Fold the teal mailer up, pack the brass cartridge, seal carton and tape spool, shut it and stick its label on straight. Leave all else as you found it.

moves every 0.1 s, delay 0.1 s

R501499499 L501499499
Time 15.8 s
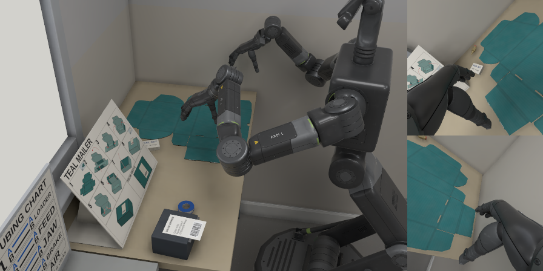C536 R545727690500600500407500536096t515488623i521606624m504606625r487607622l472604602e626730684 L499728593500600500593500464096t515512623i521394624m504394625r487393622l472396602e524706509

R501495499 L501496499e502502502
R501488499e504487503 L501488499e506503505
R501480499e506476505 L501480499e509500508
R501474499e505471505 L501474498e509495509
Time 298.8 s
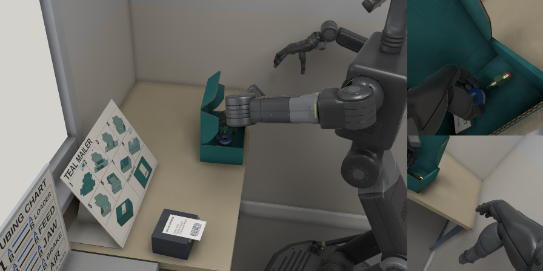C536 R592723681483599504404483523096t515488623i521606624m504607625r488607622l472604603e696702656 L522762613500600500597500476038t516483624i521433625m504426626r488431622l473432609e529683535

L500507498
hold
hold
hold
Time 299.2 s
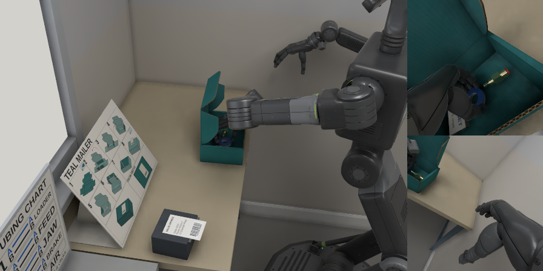C536 R593723681483599504404483523096t515488623i521606624m504607625r488607622l472604603e696702656 L522765613500600500597500476039t517483624i521433625m504426625r488432622l473432609e530685535

Lt498474494i499509498m500512496
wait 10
Lt497473493
hold
hold
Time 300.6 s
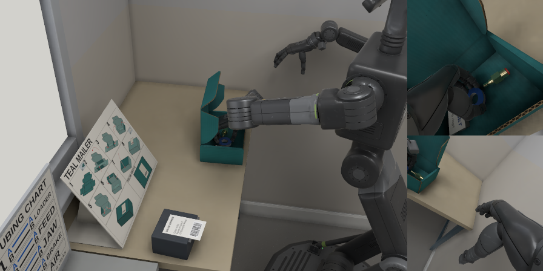C536 R592723681483599504404483523096t515488623i521606624m504607625r488607622l472604603e696702656 L522765613500600500597500476039t516483624i521433625m504426625r488431622l473432609e530685535

hold
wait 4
L500499499500500500500
hold
hold
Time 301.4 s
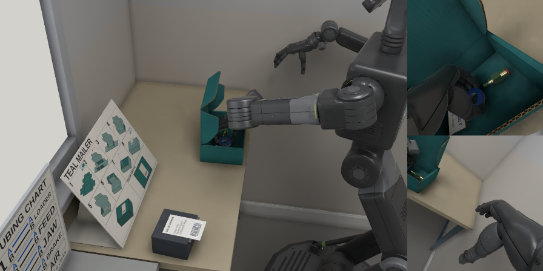C536 R592723681483599504404483523096t515488623i521606624m504607625r488607622l472604603e696702656 L522765613499600500597501476039t516483624i521433625m504426625r488431622l473432609e530685536

hold
L500499499
hold
hold
hold
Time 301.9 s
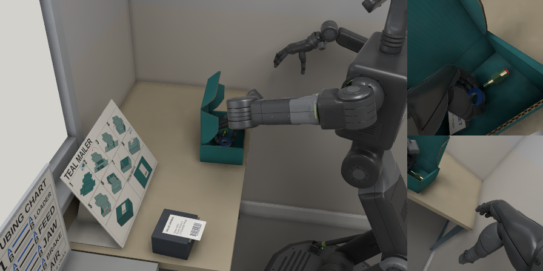C536 R592723681484599504404483523096t515488623i521606624m504607625r488607622l472604603e696702656 L522765613500600500597500476039t515483624i521433625m504426625r488431622l473432609e530685536

Lt498476495i499508498m501511497r501504499
Lt499489498i500504499m500505498r500502500
Lt500501500i500499500m499500500r500499500
Lm500499500l500499500
Lt500501500i500498500m500498500r500498500l500498500
Lt500501500i500498500m500498500r500497500l500497500
Lt500503500i500496500m500496500r500495500l500495500
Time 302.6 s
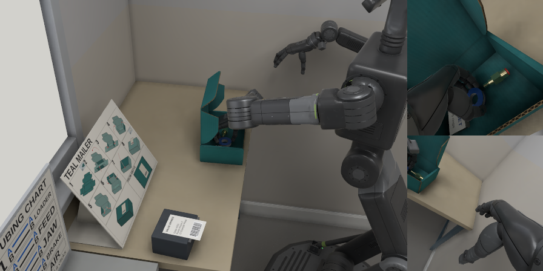C536 R592723681484599504404483523096t515488623i521606624m504607625r488607622l472604603e696702656 L522765613499600500597500476044t515486624i521430625m503423626r488429622l473431609e530685536

Lt500507500i500487500m500492500r501491500l500485500
Lt500511500i500482500m501487500r500483500l500483500
Li500485500m501489500r500485500l500486499
Lm501495500
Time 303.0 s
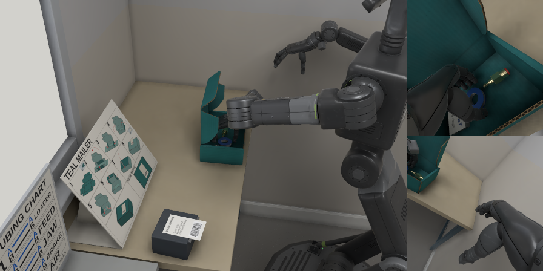C536 R592723681484599504404483523096t515488623i521606624m504607625r488607622l472604603e696702656 L522765613500600500597500476066t515494624i521415626m504412626r488415622l472413610e530685536

Lt500501500
Ll500498499
L501492499
L501482499l500499500
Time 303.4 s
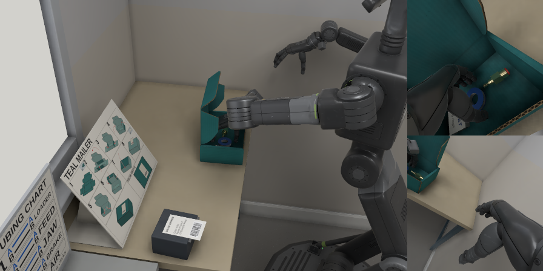C536 R592723681484599504404483523096t515488623i521606624m504607625r488607622l472604603e696702656 L522765613500600500597500476072t515497624i521410626m504410626r488410622l473409608e530685536

L501475499l500501501
L502472499l500500501
L504470499l500499500e495483500
L506469500e495480500
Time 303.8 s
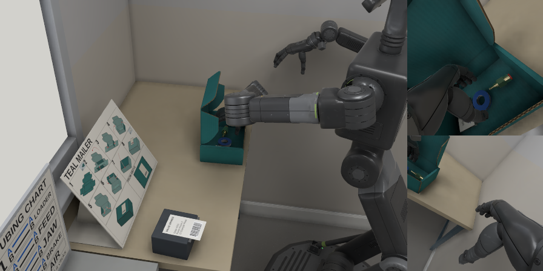C536 R592723681484599504404483523096t515488623i521606624m504607625r488607622l472604603e696702656 L523753613499600500597501476072t515497624i521410626m504410626r488409622l473409609e527679534

L513467499
L522465497
L532469492
L540476487e500490504
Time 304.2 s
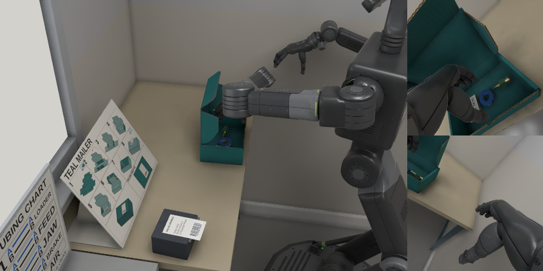C536 R592723681484599504404483523096t515488623i521606624m504607625r488607622l472604603e696702656 L530741612499600500597501476072t515497624i521410626m504410626r488409622l473408608e526674534

L535483474500502499500e496491494
L521487460500504500500
L507491450499504500500
L498494447499505499500
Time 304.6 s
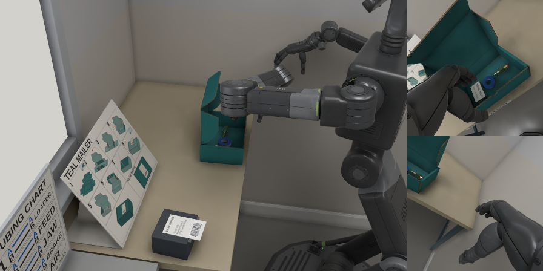C536 R593723681483599504404483523096t515488623i521606624m504607625r488607622l472604603e696702656 L542733600499600501596501473072t515497624i521410626m504410626r488409622l473408608e524670530

L494496446500505499500e488492449
L494496446500505500500e491489447
L495495447499505500500
L495495448499505499500
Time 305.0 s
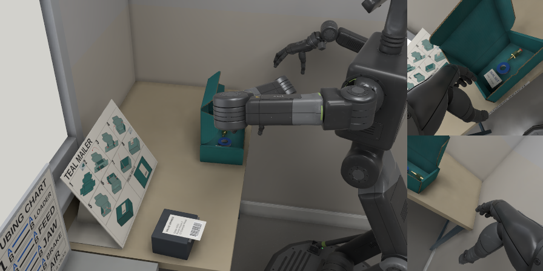C536 R592723681483599504404483523096t515488623i521606624m504607625r488607622l472604603e696702656 L540732577499600501594501466072t515497624i521410626m504410626r488409622l473408608e519666509

L496497463500504499500
L498499483500502500500
L500500497
hold
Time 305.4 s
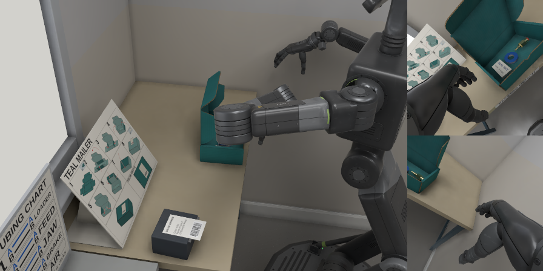C536 R593723680483599504404483523096t515488623i521606624m504607625r488607622l472604603e696702656 L539731565500600501592501461072t515497624i521410626m504410626r488409622l473408608e519665491

hold
hold
hold
L499499498
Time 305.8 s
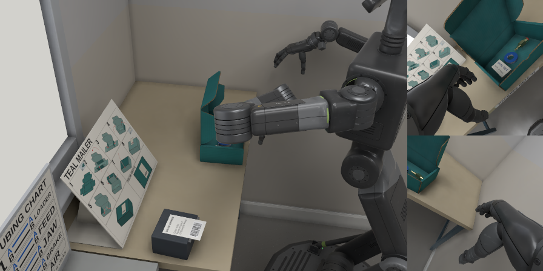C536 R592723681483599504404483523096t515488623i521606624m504607625r488607622l472604603e696702656 L539731565500600500592500461072t515497624i521410626m504410626r488409622l473408608e519665491

hold
hold
hold
Le501505499
Le502516494
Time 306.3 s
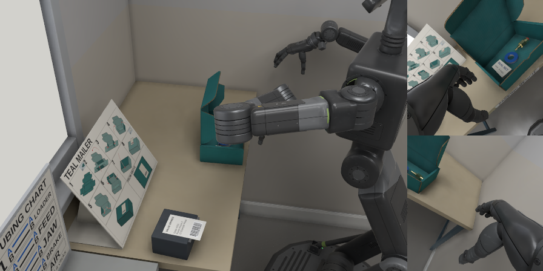C536 R592723681483599504404483523096t515488623i521606624m504607625r488607622l472604603e696702656 L539731565500600500592500461072t515497624i521410626m504410626r488409622l473408608e519665491

Le504525491
Le506530491
Le507530492
Le508530493
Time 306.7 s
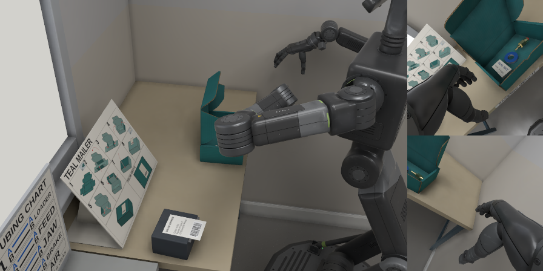C536 R592723681483599504404483523096t515488623i521606624m504607625r488607622l472604603e696702656 L539730565500600500592500461072t515497624i521410626m504410626r488409622l473408608e520674488

Le509528494
Le511530494
Le510526496
hold
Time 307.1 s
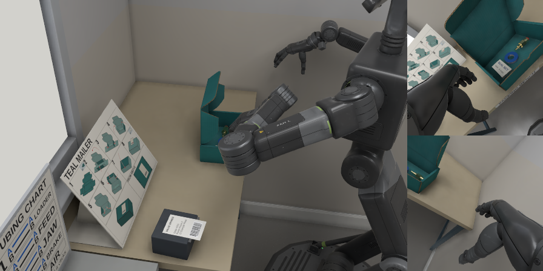C536 R592723681483599504404483523096t515488623i521606624m504607625r488607622l472604603e696702656 L539730565500600500592500461072t515497624i521410626m504410626r488409622l473408608e524686485

hold
hold
hold
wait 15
R485493482500497500500t500511502i500490502m500494500r500494500l500496502 L479501486500512500500i500499500r500499500
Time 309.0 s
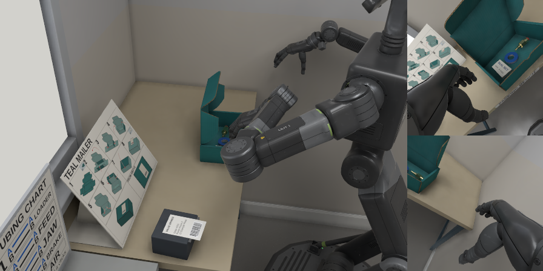C536 R593723681483599504404483523096t515488623i521606624m504607625r488607622l472604603e696702656 L539731565500600500592500461072t515497624i521410626m504410626r488409622l473408608e526690485

R471487466500495501500t500517502i500484502m500489500r500489500l500491504 L459502474499525499500
R464484458501494501500t500516501i500486501m500488500r500488500l500490505 L451501472500531499500
R464485458501493501500t500511500i500490500m500488500r500488500l500490503e462509510 L453502479501531500500
R466485461500493501500t500510500i500491500m500488500r500488500l500488501e458513507 L455503486501530500500
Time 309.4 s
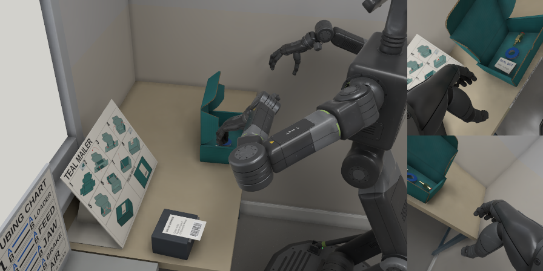C536 R583719669483598503403482517075t515503625i521591626m504596625r488596622l473593608e688702661 L526732557501600498577499437072t515497624i521409626m504410626r488409622l473408608e530680464

R467486463499494501500t500506500i500490500m500488500r500488500l500489500e455514504 L456504490501530500500
R469487465500494501500t500505500i500491500m500488500r500489500l500495500e454513502 L456506499502528499500
R471488467500494501500i500496500m500495500r500495500l500498500 L456508508503525497500
R472488466500495501500t500503500i500497500m500496500r500496500 L456511516503524496500e482504531
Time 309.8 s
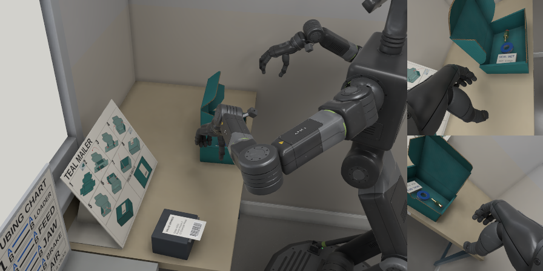C536 R568713653481598502402481508053t515512625i521579626m504581625r488581622l473580609e669707663 L507734553501600499543499410072t515497624i521409626m504410626r488409622l473408608e533673456

R471487465500495501500t500503500 L456512523502523496500
R469487464500494501500t500505499i500496499m500498499 L463514530502521496500
R468486463499494501500t500502500i500500499m499500500 L478516537501517496500
R468485462499495501500i500501500 L491517539501512498500
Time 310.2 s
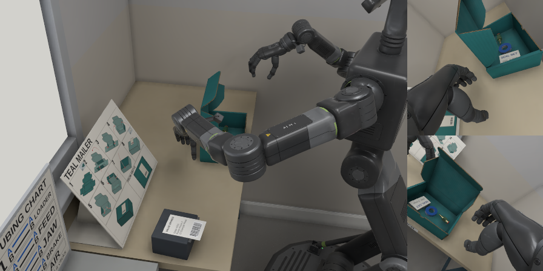C536 R555708638481598501402481500045t515517624i521576626m505577625r488577622l473579609e648710661 L489740563509600500511500401072t515497624i521409626m504410626r488409622l473408608e525678474

R469483461500498500500 L501515538500507499500
R468481461500501498500 L506514535500505500500
R468480463500505497500 L507513534500504501500
R468480464500507496500 L508513533500503501500
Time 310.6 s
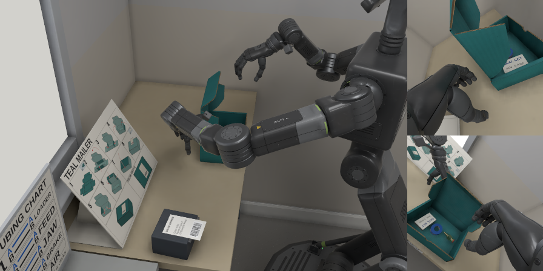C536 R541701621482598499402482496045t515517625i521577626m504577625r488577622l473579609e625708655 L488747579512599499497500400072t515497624i521409626m504410626r488409622l473408608e522684494

R468479465500508496500e448475475 L508513530500503500500e502506532
R468481467500508496500e455464482 L509513524500503500500e503505527
R468485471500507496500e463459488 L512513518
R468491479500505496500e472461492 L513512511
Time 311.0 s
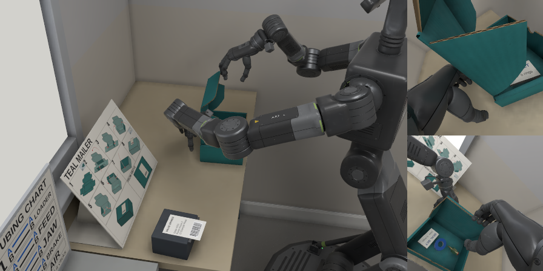C536 R526693606489599501401489508045t515517625i521577626m504577625r488577622l473579609e602697645 L491753592512599499492500400072t515497624i521409626m504410626r488409622l473408608e523687507

R468500490499503496500e480472491 L508507505
R468506499499502497500e486484489
R472510503499501497500
R474511504499500497500
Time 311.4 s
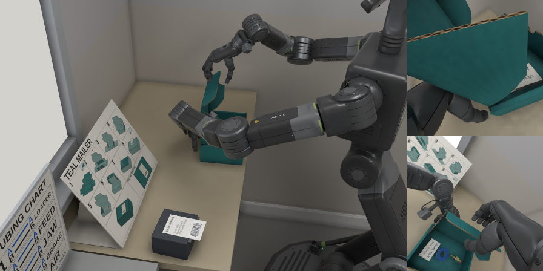C536 R512693600496600502401496514045t515517625i521577626m504577625r488577622l473579609e592683641 L494757595512599499492500400072t515497624i521409626m504410626r488409622l473408608e524689509

R475510505499499498500
R480508505499500499500
R490505503
L502498500
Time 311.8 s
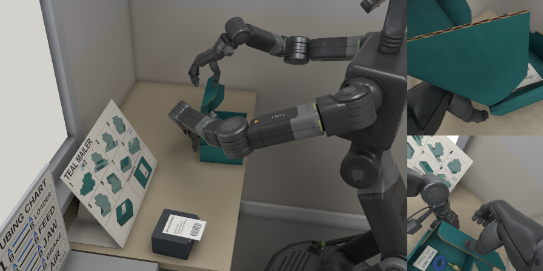C536 R501697602501600500401501514045t515517625i521577626m504577625r488577622l473579609e588681635 L494757595512599499492500400072t515497624i521409626m504410626r488409622l473408608e524689509

hold
hold
hold
hold
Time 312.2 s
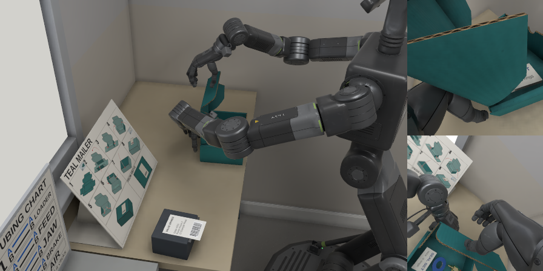C536 R500698602500600500401500514045t515517625i521577626m504577625r488577622l473579609e588681635 L494757595512599499492500400072t515497624i521409626m504410626r488409622l473408608e524689509

R502499501 L503498501
R503498502
hold
hold
hold
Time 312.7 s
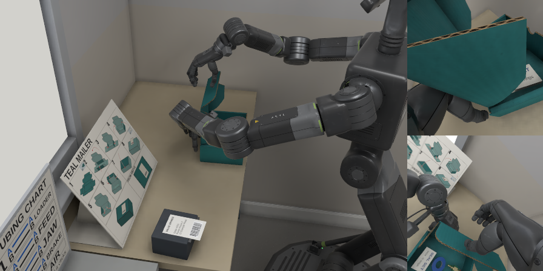C536 R501698603500600500401500514045t515517625i521577626m504577625r488577622l473579609e588681635 L494757595512599499492500400072t515497624i521409626m504410626r488409622l473408608e524689509

R502508500 L503499500
R503516499 L505499499
R508518499500499498500 L507499498
R513515498500499497500 L506499498
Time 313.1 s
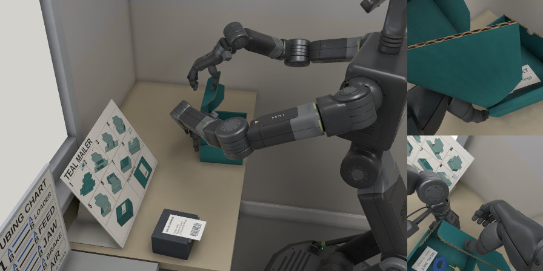C536 R501702602500600500401500514045t515517625i521577626m504577625r488577622l473579609e589683635 L495757595512599499492500400072t515497624i521409626m504410626r488409622l473408608e524689508

R516515498499500496500
R516515499499500496500t499499500
R516516499500500497500 L502498501
R516516499500500498500
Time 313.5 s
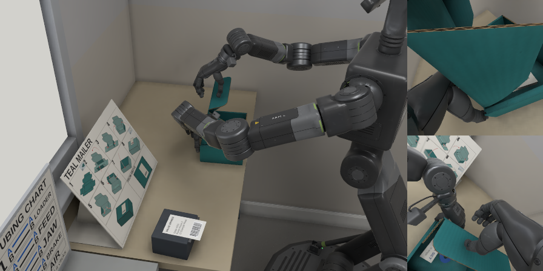C536 R508709601506600500401506513046t515516625i521577626m504577625r488577622l473579609e592689637 L496757595512599499492500400072t515497624i521409626m504410626r488409622l473408608e524689507

R516516499
R516516499
R517516499t499502499
R516515499500500501500
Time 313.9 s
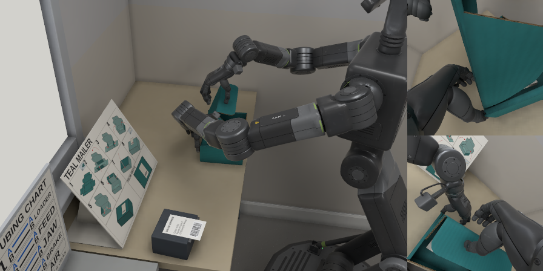C536 R514715600507600499401507513047t515515625i521577626m504577625r488577622l473579609e595693638 L497757595512599499492500400072t515497624i521409626m504410626r488409622l473408608e524689507

R515514500501500507500
R513512500502500513500t500504500e523518514
R513510500503500517500
R513510500503500518500t500505500
